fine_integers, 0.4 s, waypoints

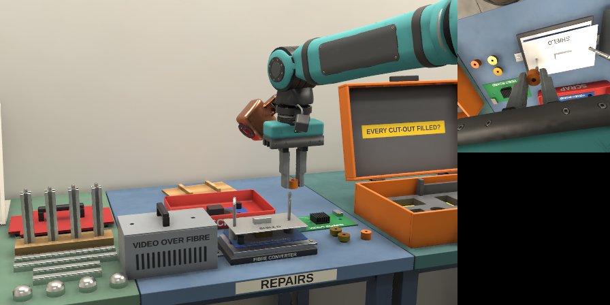R 568 51 139, 0 -1 -100, 17 99 -1, 21. Camera -357 670 454, 87 -45 -23, -46 -89 0
56807,5086,13871,-2682,-31267,111,2062

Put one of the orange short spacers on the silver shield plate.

56847,5703,13419,-2708,-31315,6,0
